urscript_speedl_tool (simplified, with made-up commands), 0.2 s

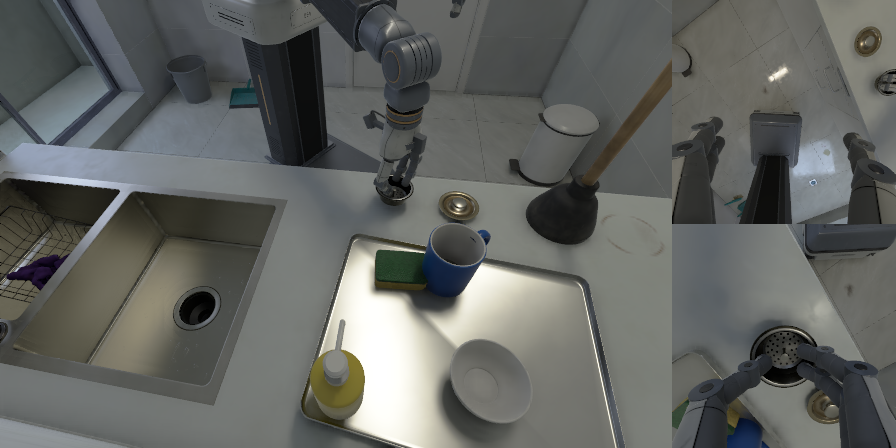R 99 468 474, 0 100 0, 67 0 74, 26, tips 0 -21 144, 12 22 145, -12 22 146. L 266 234 752, 0 100 0, -68 0 -73, 126, tips 0 75 145, 12 -74 147, -12 -74 147. Camera 679, -3 78 62, 100 4 0

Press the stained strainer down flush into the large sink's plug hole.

right: speedl(in_tool([0.000, 0.002, -0.061, 0.00, 0.00, 0.00]), a=5)
right: rq_move(137)
right: set_thumb([0.000, -0.010, 0.001])
right: set_index([0.000, 0.000, 0.000])
right: set_middle([0.000, 0.005, 0.000])
left: speedl(in_tool([0.000, 0.000, 0.000, 0.00, 0.00, 0.00]), a=5)
left: rq_move(0)
left: set_thumb([0.000, 0.000, 0.000])
left: set_index([0.000, 0.000, 0.000])
left: set_middle([0.000, 0.000, 0.000])
